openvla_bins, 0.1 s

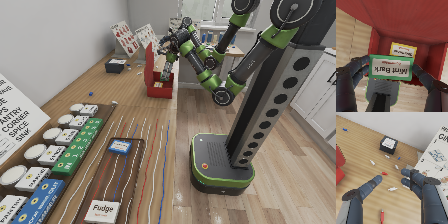R -45 -501 1142, -87 37 33, -18 -85 50, 40, tips 0 -29 146, 12 28 147, -12 28 146. L -19 -227 907, -35 75 56, -2 -60 80, 89, tips 0 52 145, 12 -54 146, -12 -54 146. Base. Camera 506, 4 -79 -62

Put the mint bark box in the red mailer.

128 128 128 128 128 128 82 128 128 128 128 128 128 128 128 128 128 128 128 128 128 128 150 128 128 128 128 128 128 128 128 128 128 128 128
